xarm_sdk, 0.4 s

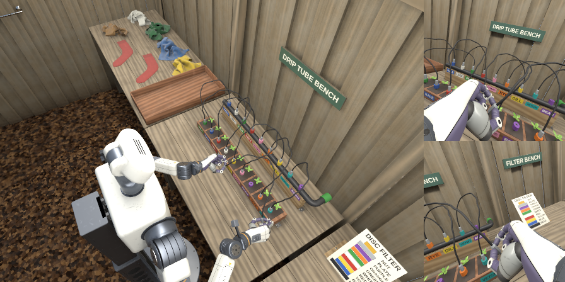R 492 -231 1017, 64 56 -52, 74 -62 24, 1, tips 17 35 105, 18 57 108, 6 45 62, -10 43 56, -22 42 51. L 489 80 1021, 65 -55 -52, -74 -63 -24, 1, tips 18 -35 106, 18 -56 108, 7 -45 62, -11 -43 55, -23 -42 51. Base. Camera 75 -522 2204, 29 53 -80, 87 -49 -1
right.set_servo_cartesian([491.7, -231.0, 1017.4, 155.6, -55.0, 70.4])
right.set_gripper_position(8)
right.move_thumb(17.5, 35.4, 105.4)
right.move_index(18.4, 57.1, 107.8)
right.move_middle(6.1, 45.5, 62.4)
right.move_ring(-10.0, 43.3, 55.6)
right.move_little(-21.8, 41.8, 50.8)
left.set_servo_cartesian([488.8, 79.5, 1021.0, -155.1, -54.7, -70.3])
left.set_gripper_position(10)
left.move_thumb(18.0, -34.5, 106.0)
left.move_index(18.5, -56.3, 108.1)
left.move_middle(6.7, -45.1, 62.3)
left.move_ring(-10.6, -42.9, 55.2)
left.move_little(-22.6, -42.5, 50.7)
base.move(0.0, 0.0, 0.0)

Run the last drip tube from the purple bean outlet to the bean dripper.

right.set_servo_cartesian([491.8, -226.7, 1018.2, 155.4, -54.7, 70.5])
right.set_gripper_position(0)
right.move_thumb(18.6, 46.6, 99.4)
right.move_index(21.4, 43.6, 99.3)
right.move_middle(6.1, 45.6, 62.4)
right.move_ring(-10.2, 43.0, 55.5)
right.move_little(-21.4, 41.8, 50.8)
left.set_servo_cartesian([489.0, 84.1, 1020.3, -155.2, -55.0, -70.2])
left.set_gripper_position(2)
left.move_thumb(19.0, -46.9, 99.7)
left.move_index(21.5, -43.4, 100.0)
left.move_middle(6.7, -44.9, 61.6)
left.move_ring(-9.9, -43.0, 54.9)
left.move_little(-21.8, -42.2, 50.1)
base.move(0.2, -8.8, 0.1)
